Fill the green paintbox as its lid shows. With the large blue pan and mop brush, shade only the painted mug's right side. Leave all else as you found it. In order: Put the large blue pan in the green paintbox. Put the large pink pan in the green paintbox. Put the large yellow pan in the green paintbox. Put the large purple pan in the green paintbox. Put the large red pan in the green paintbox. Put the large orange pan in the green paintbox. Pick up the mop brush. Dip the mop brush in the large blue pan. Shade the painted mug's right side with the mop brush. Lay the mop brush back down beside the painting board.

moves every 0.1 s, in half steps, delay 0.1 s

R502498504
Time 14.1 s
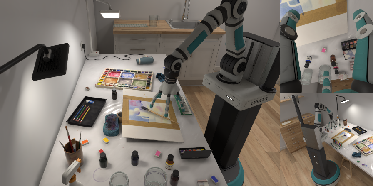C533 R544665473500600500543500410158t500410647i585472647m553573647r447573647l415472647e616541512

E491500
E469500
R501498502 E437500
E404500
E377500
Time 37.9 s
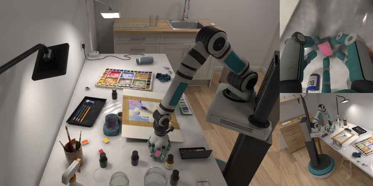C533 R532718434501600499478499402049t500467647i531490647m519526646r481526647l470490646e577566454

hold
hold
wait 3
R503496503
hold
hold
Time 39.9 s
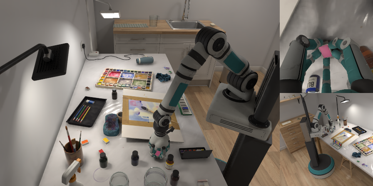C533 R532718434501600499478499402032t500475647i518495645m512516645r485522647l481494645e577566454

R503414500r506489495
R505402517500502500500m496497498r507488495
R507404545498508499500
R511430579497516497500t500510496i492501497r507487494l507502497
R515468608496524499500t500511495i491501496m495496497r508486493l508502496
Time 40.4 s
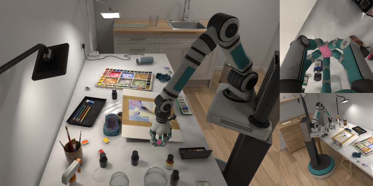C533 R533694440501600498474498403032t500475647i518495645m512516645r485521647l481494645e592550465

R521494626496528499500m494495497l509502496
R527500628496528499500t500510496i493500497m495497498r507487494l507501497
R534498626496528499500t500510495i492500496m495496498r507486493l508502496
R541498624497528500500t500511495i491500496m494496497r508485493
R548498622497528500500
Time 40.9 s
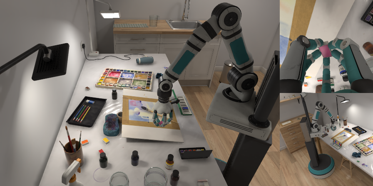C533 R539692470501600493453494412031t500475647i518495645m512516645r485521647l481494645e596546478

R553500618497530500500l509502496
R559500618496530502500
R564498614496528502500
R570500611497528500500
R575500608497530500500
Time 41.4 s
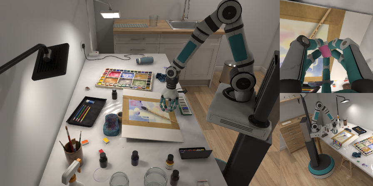C533 R553692503497599488431489429031t500475647i518495645m512516645r485521648l481494645e605543492

R582500603499530502500
R587500599499528502500
R592500596499528502500i492499496m495497497r508485492l509503495
R595500593497528503500
R592510583497526503500
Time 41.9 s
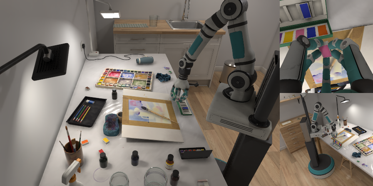C533 R574692530491599486414485451031t500475647i518495645m512516645r485521647l481494645e615542504

R584532574497524500500
R558554552498516499500
R523570526501508498500
R498572506i492498496m495498498
R493558499
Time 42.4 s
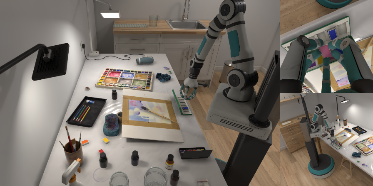C533 R591703547487598485407482467031t500475647i518495645m512516645r485521647l481494645e618548521

R497538497
hold
hold
hold
hold
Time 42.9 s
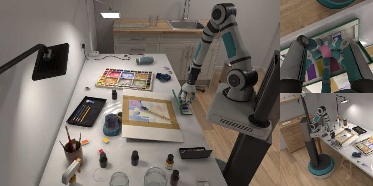C533 R590712547487598486407483467031t500475647i518494645m512516645r485521647l481494645e613553528

hold
hold
R501500498t500512495i492498497m496499499r508484492l510503495
R500500497
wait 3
R502506501502496501500
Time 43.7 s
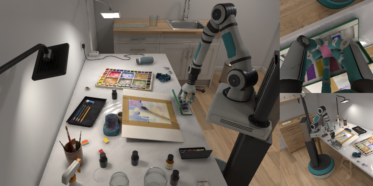C533 R590712546487598486407483467031t500475647i518494645m512516645r485521647l481494645e613553528

R499514502503492503500
R499516502
R500514500
R501510498
R501506498
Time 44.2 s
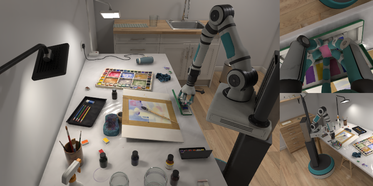C533 R590716547487598486408483464031t500475647i518494645m512516645r485521647l481494645e612556531

R500504500
Rt500509496i495498498m497499499r506488494l508502496
Rt500503499i498499500m499500500r502496499l503501499
Rt500499500i501500500m500501500r499500500l499500500
hold
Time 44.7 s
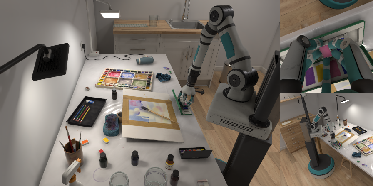C533 R590716547487598487408483464033t500475647i519495646m512517646r485522648l481494645e611556531

Rt500498500m500501499r500500499
Ri501499500m501501500r500500499l499499500
Rt500495501i503498500m502502500r499501499l497498500
Rt500491501i510495500m504506500r496503499l492496500
Rt500490502i511495501m505506501
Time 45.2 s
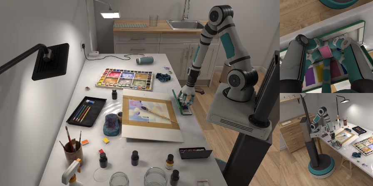C533 R590716547487598487408483464036t500475646i520494646m513518646r483524648l479494646e611556531

Rt500489502i512495501m504505501r498502499l494498501
Ri511496502r500501500
Rt500491502i510497502m501502500r500501500
Ri510497503
Rt500492502l499500500
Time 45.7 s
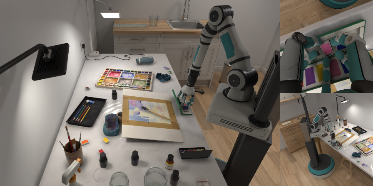C533 R589716547487598487408483464046t500469645i528490644m518525646r481525646l471491646e611556531

Rt500497502i505500503r500501500
R503496497t500497501i505499502m499498499r501499499l501500499
R507466498i504500502m500499500r501500500l501500500
R508430496m501501500r499501500l499499500
R500400490i501500501m502503501r498503501l497499501
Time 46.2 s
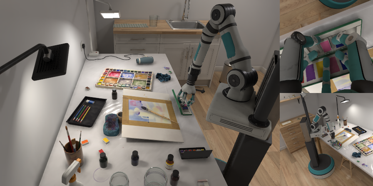C533 R590708547487598487408483464047t500466646i531490646m518525646r482525646l471490646e615551525

R485392477501504498500
R447426457501512498500
R412468436501518498500l498500500
R395492430503522497500l499500500
R390498429504522498500
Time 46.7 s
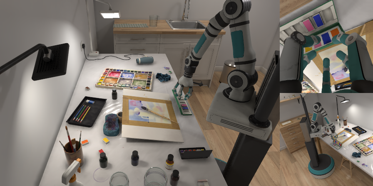C533 R577692536487599490405485473051t500466646i532490647m520527647r480527647l468490647e618542506

R390498426503520500500
R390498426500520500500
R392500427501522498500
R392500427503522500500
R390500426503520500500
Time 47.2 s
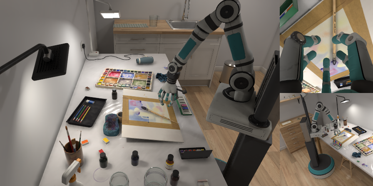C533 R544692514489599497401488494051t500466646i532490647m520527647r480527647l468490647e602544495

R390498426500520500500
R392498427500520500500
R392500427501520498500
R392500427501522498500
R393498428501522498500
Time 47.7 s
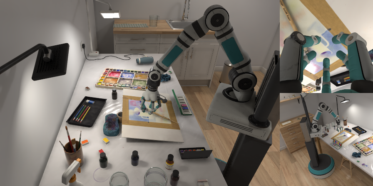C533 R514692494491600501401491513051t500466646i532490647m520527647r480527647l468490647e586553486

R395498430501520498500
R395498430501520498500
R393498428501520498500
R396498428501520498500
R399500431501520498500
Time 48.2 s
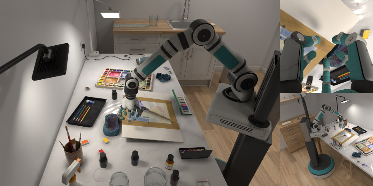C533 R488692476495600505405493530051t500466646i532490647m520527647r480527647l468490647e573564478

R403498436501518498500
R415498443500516500500
R427498451500514500500
R434498457500512500500
R445514463500510500500
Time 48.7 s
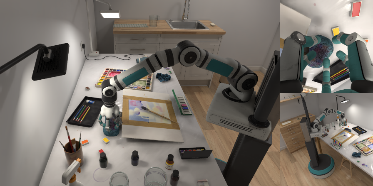C533 R464693460498600506411496545051t500466646i532490647m520527647r480527647l468490647e559587470

R456538472500508500500
R475550483
R492546494
R502528501
hold
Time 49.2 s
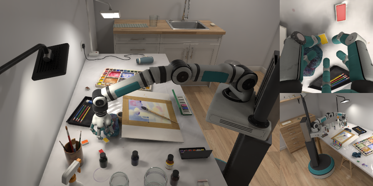C533 R455703454499600507413496549051t500466646i532490647m520527647r480527647l468490647e552609466

hold
hold
hold
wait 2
R506496502
hold
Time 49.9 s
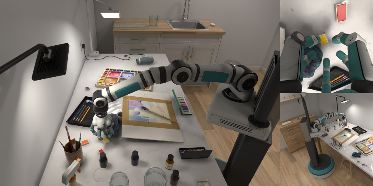C533 R456704454499600507413496549051t500466646i532490647m520527647r480527647l468490647e552610466

hold
hold
R503520503500502500500
R503542503498502499500
R503548503
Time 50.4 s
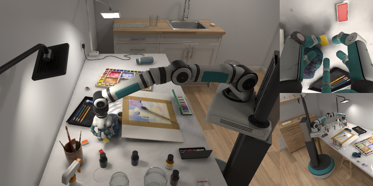C533 R456707455499600507413496550051t500466646i532490647m520527647r480527647l468490647e552610466

R503538503
R504530501
R503524500
R503520500
R503514503
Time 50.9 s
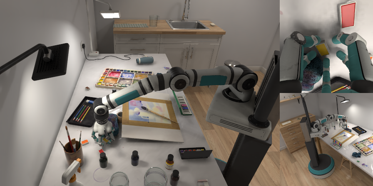C533 R456717455500600506413497550051t500466646i532490647m520527647r480527647l468490647e551619466

R503506503
hold
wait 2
Rt500503500i496501500m498497500r502497500l504501500
Rt500506500i493502500m496494500r504494500l507502500
Rt500509500i490503500m494492500r506491500l510503500
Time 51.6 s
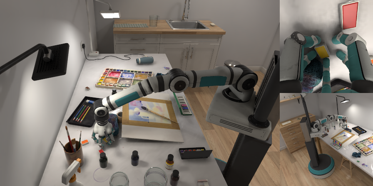C533 R456719455500600506413497550049t500468646i531490647m519526647r481526647l469490647e551622467

Rt500511501i489504500m493491500r507490500l511504500
Rt500505501i494502500m497495500r504495500l506502500
Rt500501499i497501499m498497499r502497498l502501499
Rt500505496i496501497m498497497r504492495l506501496
Rt500508495i492503495m495493495r506488493l511503494
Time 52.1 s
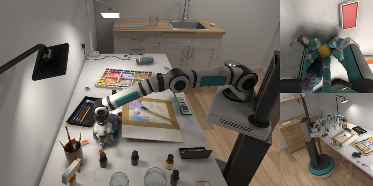C533 R456719455500600506413497550033t500474648i520493647m513517647r486522648l476493648e551621467

Rt500511495i490503494m494492494r507486493l513504493
Rm495494497r505486494l511503495
R503496500t500510496i496501498m496496498r504486494
Rt500508496i498500499m498499499r502487495l509502496
Rt500507497i500500501m499500500r501488496l508501497
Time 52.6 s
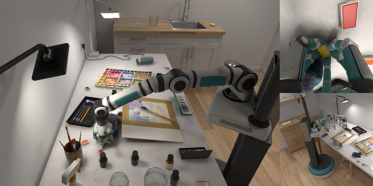C533 R456719455500600506413497550029t500474647i515496643m510513644r488522647l478493646e551622467

hold
Rr501488496
R504480501t500508497i499500499m498500499
R504452501
R504420501
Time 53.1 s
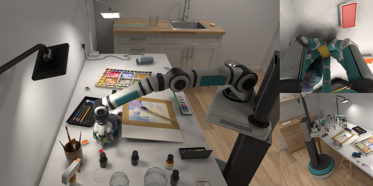C533 R456716455500600506413497550030t500474647i515496644m510514644r486521647l478492647e551620467

R507392504t500509496i498499499m499499499r502487495l509503496
R520398514498498499500m498498499l510503495
R540434527498494499500t500510496i497500499r503486495l511503495
R553464536500492500500r503485494
R558472540500490503500
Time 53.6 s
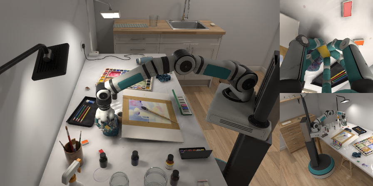C533 R461695459499600505412497547029t500474647i515495643m510513644r486521647l478493647e555597468

R570482550500488503500i496500498m497497498r503484493l512504494
R586492560499486502500
R595496567499484502500
R604496572499484502500t500511495
R609498576499482502500m498498498r502484493
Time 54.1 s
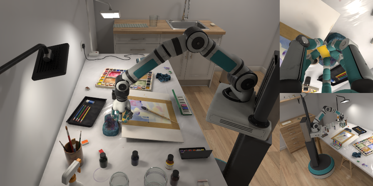C533 R482692475495600504407494535029t500474647i514495643m510513644r486521647l478493647e567572476

R610498577499482502500
R610498577499482502500
R609498576499482502500m498499499
R609498576497482503500
R607498577497482503500
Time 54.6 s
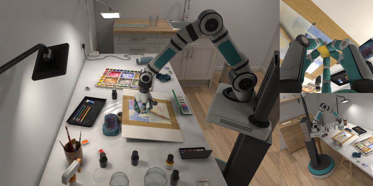C533 R511692496492600501402492519029t500474647i514495643m510513643r486521647l478492647e583555486

R607498577499482502500
R609498576499482502500
R609498576499482502500
R609498576499482502500i497499499m499500500r503484494l513504494
R607498577499482502500
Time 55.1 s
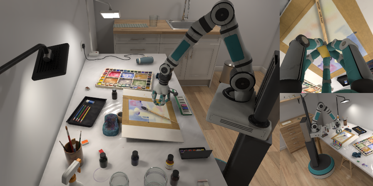C533 R540692517489599497401489502029t500474647i514495643m510513643r486521647l478492647e599546496

R607498577499480502500
R607500577499480502500
R609500576499482502500
R609500576499482502500
R607498577497482500500
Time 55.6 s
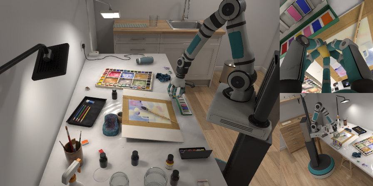C533 R569692538487599493402486485029t500474647i514495643m510513644r486521647l478493647e613542504

R601512575497482500500
R591532569497482500500
R560554549498488499500
R524570525501494498500
R501570506
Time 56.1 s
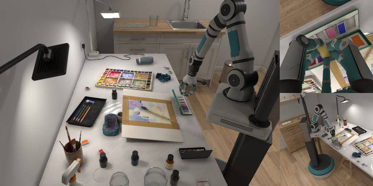C533 R591701554487598488405484472029t500474647i514495643m510513644r486521647l478492647e620546519

R494556501
R496534499
R498514499i497498499m499500500r504484493
hold
hold
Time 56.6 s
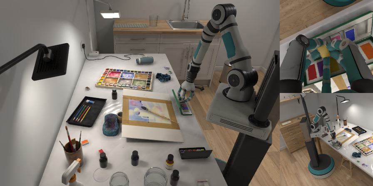C533 R590711555487599489405485471029t500474647i514495644m510513644r486521647l478493647e614554530

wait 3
R500498497
hold
hold
R500500500
R497508500499496502500
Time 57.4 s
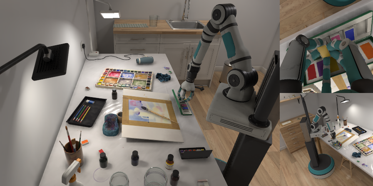C533 R590711555487599489405485471029t500474647i514495644m510514644r486521647l478493647e614554530

R496514499496492502500
R497516497497492500500
R498514499
R500510500
R500506500
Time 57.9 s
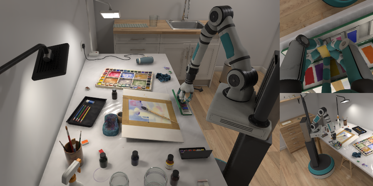C533 R589715554487598487407484467029t500474647i514495644m510514644r486521647l478493647e612557532

hold
R501500498t500509496m499500500r504489495l509503496
Rt500503499i499499500r501496499l503501499
Rt500499500i501500500m500501500r499500500l500499500
Rr499500500l499499500
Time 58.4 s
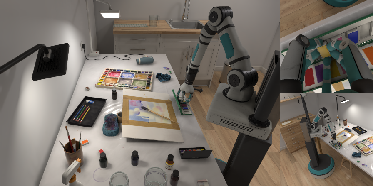C533 R589716554488598487407484467030t500474647i515495644m510514644r486522648l477493647e612558533

Rt500498500i501499500m501501500
Rt500498500i502499500m501501500r499500499l500499499
Rt500496500i503499500m502503500r498501499l498499499
Rt500492500i509497501m506508501r496504499l493498499
Rt500491501i511497502m506508502r496503499l493498500
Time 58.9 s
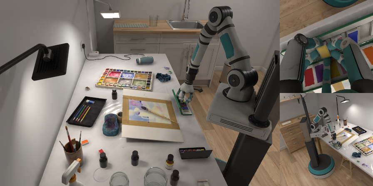C533 R589716554487598487407484467037t500471646i518494644m512517644r483524647l474491646e612558533

Rt500492501i510497502m505507502l496499500
Ri509497503m503505502r499500500
Rt500494501i509497503
Rt500500501i507498502m502502500
Rt500501500i501500501m498497498r503497498l504501499
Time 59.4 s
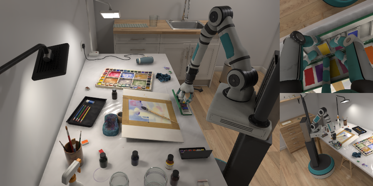C533 R589715555487598487407484467048t500466646i525492644m518525647r481525647l470490646e612558533

Rt500505499i496501499m495493497r506493497l509503497
R501498498t500506498i494502498m494491496r506491496l510503496
R504472498t500504499i498500499m497496498r503496498l505502498
R508438499t500498501i505498502m503504501r497503501l496499501
R511412499t500495502i510497503m507509503r494509503l490497503
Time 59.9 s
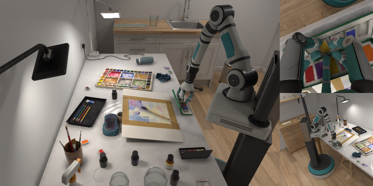C533 R590709555487598487407484467034t500471645i522493643m513518643r486519643l478493643e615553528

R511404499i510497503r494508503
R510414500l494498502
R510434500
R506464502
R502488501
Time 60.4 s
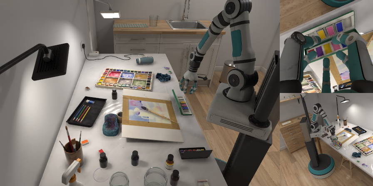C533 R592690555487598487407484467050t500467646i531490646m519526646r481526646l469490646e623543514

R500498500
hold
B501499501
B505491510
B511479524
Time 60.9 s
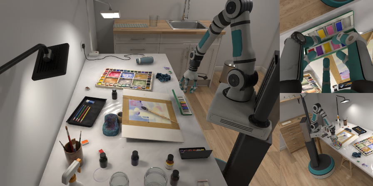C533 R591689555487598487407484466050t500467646i532490646m520526646r481527646l469490646e623543514

R501502506499500502500 B516470534
R502502507 B517469534
B512478525
hold
B501499502
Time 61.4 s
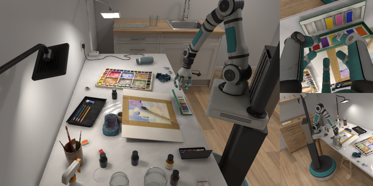C533 R583690564488598485411483458050t500467646i532490646m520526646r481527646l469490646e619543525

B500500501
B501498503
B502497504
B502495504
B502494505
